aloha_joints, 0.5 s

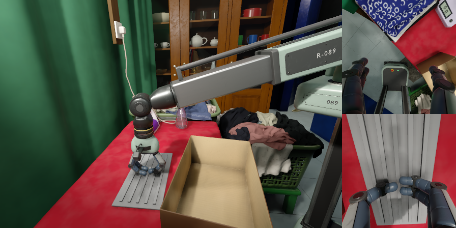R joints 37 75 237 0 -75 8, 558 -553 5, 0 0 -100, 70 -71 1, 2, tips 0 -11 129, 12 8 130, -12 9 130. L joints -19 99 241 0 -99 109, 668 -39 282, 0 0 -100, 0 -100 0, 126, tips 0 75 145, 12 -74 147, -12 -74 147. Torso joints 630. Camera 774 -126 386, -57 -75 -34, -79 61 -4
[-0.326, 1.732, 0.241, 0.000, -1.730, 1.898, 1.00, 0.000, 0.075, 0.145, 0.012, -0.074, 0.147, -0.012, -0.074, 0.147, 0.645, 1.309, 0.237, 0.000, -1.304, 0.145, 0.02, 0.000, -0.011, 0.129, 0.012, 0.008, 0.130, -0.012, 0.009, 0.130, 0.630]

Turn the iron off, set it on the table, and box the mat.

[-0.326, 1.732, 0.241, 0.000, -1.730, 1.898, 1.00, 0.000, 0.075, 0.145, 0.012, -0.074, 0.147, -0.012, -0.074, 0.147, 0.645, 1.368, 0.228, 0.000, -1.365, 0.145, 0.00, 0.000, -0.005, 0.125, 0.012, 0.003, 0.128, -0.012, 0.003, 0.128, 0.630]
